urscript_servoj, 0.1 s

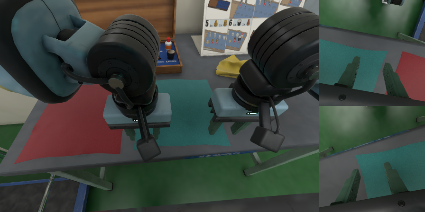R joints 131 47 -81 135 -79 97 -88, 372 -173 56, 0 0 -100, 6 100 0, 46. L joints 139 18 -91 120 -77 87 -80, 373 22 53, -1 0 -100, 2 100 0, 45. Torso joints 261. Base. Head -4 53. Camera 231 -5 352, 60 -4 -80, -7 -100 0
servoj([2.2900, 0.8232, -1.4160, 2.3564, -1.3722, 1.6850, -1.5312]) # right
rq_move(148) # right
servoj([2.4317, 0.3201, -1.5831, 2.0947, -1.3419, 1.5151, -1.3992]) # left
rq_move(151) # left
set_torso([0.261])
set_base([0.000, 0.000, 0.0000])
set_head([-0.0691, 0.9265])

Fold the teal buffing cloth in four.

servoj([2.2800, 0.8101, -1.4212, 2.3561, -1.3873, 1.6797, -1.5364]) # right
servoj([2.4256, 0.3043, -1.5825, 2.0926, -1.3499, 1.5088, -1.4025]) # left
set_base([0.000, 0.000, 0.0001])
